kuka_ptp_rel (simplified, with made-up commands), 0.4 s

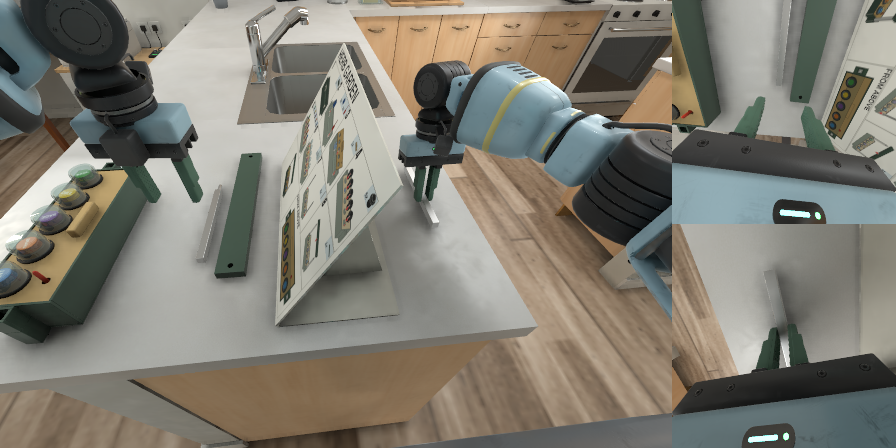R joints 110 22 -85 50 91 -102 -153, 614 -234 945, -22 0 -97, -3 100 1, 13. L joints 124 38 -84 95 99 -100 52, 516 193 1070, 1 -1 -100, -10 -99 1, 52. Torso joints 432. Base. Head -6 47. Camera 180 -8 1342, 68 -7 -73, -10 -100 0

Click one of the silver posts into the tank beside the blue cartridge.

R: PTP_REL {A1 1.79, A2 8.37, A3 1.86, A4 16.46, A5 4.41, A6 0.30, A7 23.54}
R: GRIP(0.0)
L: PTP_REL {A1 0.08, A2 -0.02, A3 0.04, A4 -0.11, A5 0.03, A6 -0.06, A7 -0.07}
